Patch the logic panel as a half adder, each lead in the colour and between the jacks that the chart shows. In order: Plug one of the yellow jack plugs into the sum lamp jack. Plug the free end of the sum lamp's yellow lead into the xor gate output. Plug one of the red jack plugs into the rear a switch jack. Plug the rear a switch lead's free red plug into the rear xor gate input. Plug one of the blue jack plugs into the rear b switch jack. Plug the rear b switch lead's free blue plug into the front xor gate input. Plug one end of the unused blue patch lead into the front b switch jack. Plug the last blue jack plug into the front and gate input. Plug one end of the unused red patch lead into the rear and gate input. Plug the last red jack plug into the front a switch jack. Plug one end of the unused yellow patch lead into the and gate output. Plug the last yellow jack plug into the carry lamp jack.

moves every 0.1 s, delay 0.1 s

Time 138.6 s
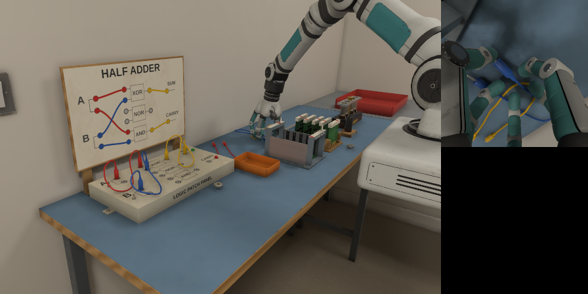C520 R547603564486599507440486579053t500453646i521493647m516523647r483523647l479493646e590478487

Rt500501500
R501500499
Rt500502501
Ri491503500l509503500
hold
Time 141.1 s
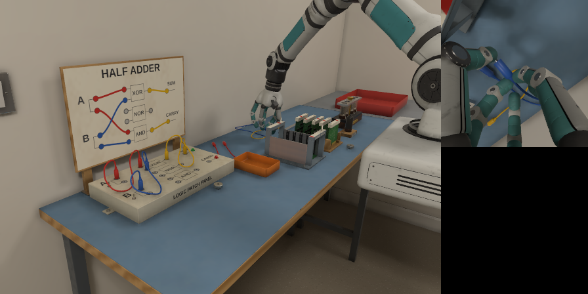C520 R548591563486599507441486579053t500453647i509496646m516523647r483523647l492496646e592471483

hold
Rt500499500i496503499l503503499
Ri489505493m494492500r506492501l512505492
Rt500512501i483507488m494492501l517507488
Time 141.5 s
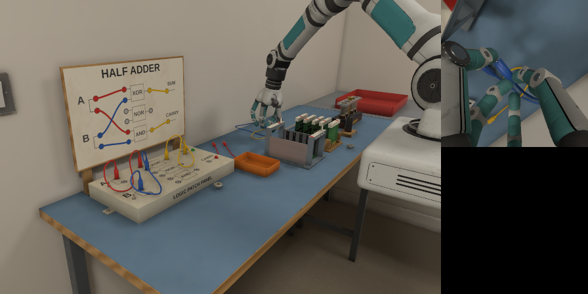C520 R548591563486599507440486579052t500454646i509497647m516523647r483523647l491497647e592471483

Rt500518503i483505488m494492501l517505488
Rt500516502i484502489m494492500r506492500l516502489
Rt500510501i484500490m494492499r506492499l516499490
Rt500506500m494491498r506491499
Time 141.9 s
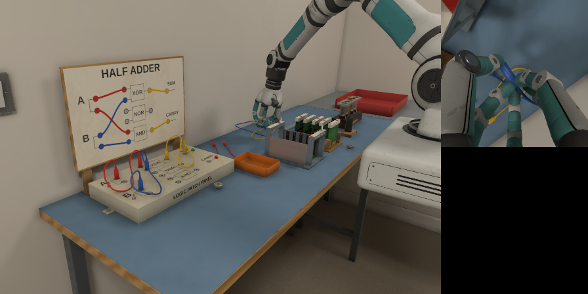C520 R548591563486599507440486579028t500469649i508501645m510515649r489515649l492502645e592471483

Rt500506500l516501490
Rt500507501i484503490r504494498
hold
hold
